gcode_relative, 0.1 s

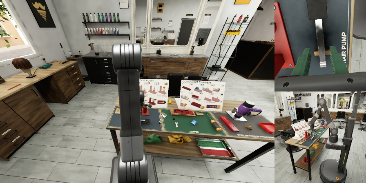R 441 -64 923, 0 0 -100, -98 17 0, 34. Base. Camera -81 -7 1551, 82 -7 -57, -8 -100 0

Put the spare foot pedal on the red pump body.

G4 P0
